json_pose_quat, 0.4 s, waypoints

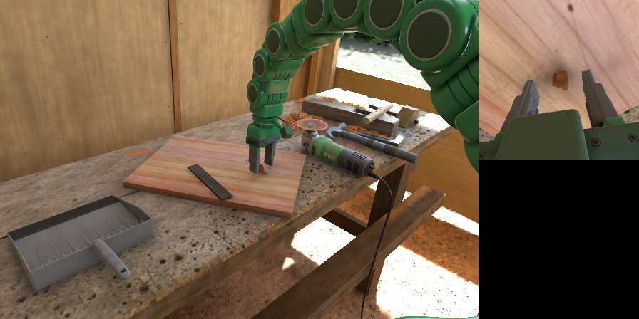R 676 365 49, 0 1 -100, 76 -65 0, 56. Camera -220 401 523, 89 3 -46, 5 -100 4
{"arm": {"position": [0.676, 0.365, 0.049], "rotation": [0.002, -0.907, -0.421, -0.003], "gripper": 0.056}}

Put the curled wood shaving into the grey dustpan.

{"arm": {"gripper": 0.008}}
